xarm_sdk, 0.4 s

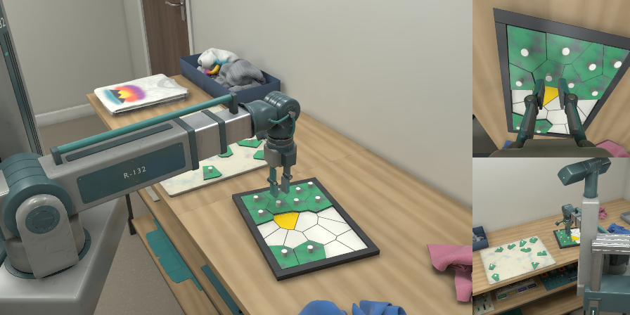R 525 313 70, 0 -1 -100, 85 52 0, 22. Base. Camera 452 -683 743, -3 87 -50, 100 2 -3
arm.set_servo_cartesian([525.3, 313.5, 69.6, -179.9, 0.5, 121.5])
arm.set_gripper_position(199)
base.move(0.0, 0.0, 0.0)

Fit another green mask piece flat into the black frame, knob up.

arm.set_servo_cartesian([480.4, 455.4, 69.4, -179.9, -0.2, 121.5])
arm.set_gripper_position(212)
